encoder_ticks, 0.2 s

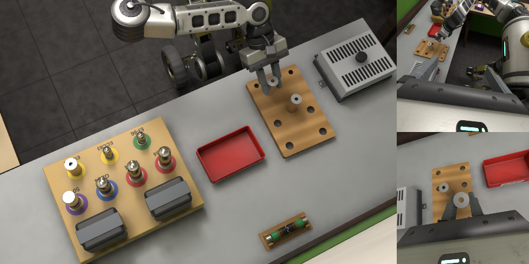R joints 95 44 -97 124 -130 76 83, 485 -126 914, 65 5 -75, 7 -100 -1, 28. L joints 63 61 -4 131 -49 89 -6, 258 157 1147, 13 -80 -59, -99 -10 -8, 110. Torso joints 328. Base. Camera 857 -545 1989, -29 17 -94, 41 91 4
3126,2550,940,3456,567,2913,2987,28,2761,2743,2005,3536,1494,3060,1976,110,328,0,0,2048

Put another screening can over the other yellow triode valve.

3184,2655,926,3481,618,2899,2938,0,2789,2738,1990,3526,1497,3065,1984,110,322,0,0,2048
